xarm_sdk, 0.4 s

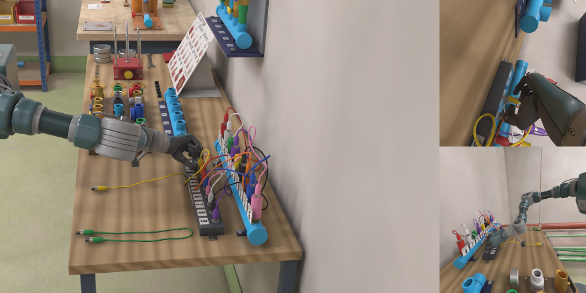R 647 42 45, 76 -40 -50, 47 88 2, 12, tips 17 27 106, 17 66 108, 7 43 71, -10 41 61, -22 40 55. Base. Camera 369 -1564 915, 18 88 -44, 98 -18 5
arm.set_servo_cartesian([646.5, 41.9, 45.5, 178.1, 59.8, 150.0])
arm.set_gripper_position(109)
arm.move_thumb(16.5, 27.4, 105.8)
arm.move_index(17.3, 66.4, 108.0)
arm.move_middle(6.6, 43.1, 71.0)
arm.move_ring(-9.6, 41.0, 60.7)
arm.move_little(-21.9, 40.2, 54.6)
base.move(0.0, 0.0, 0.0)

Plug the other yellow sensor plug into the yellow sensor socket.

arm.set_servo_cartesian([588.5, 66.9, 74.3, 182.1, 51.0, 155.5])
arm.set_gripper_position(111)
arm.move_thumb(17.4, 27.5, 106.8)
arm.move_index(17.2, 65.9, 107.6)
arm.move_middle(6.6, 43.3, 73.6)
arm.move_ring(-9.6, 39.3, 64.7)
arm.move_little(-21.1, 39.2, 59.4)
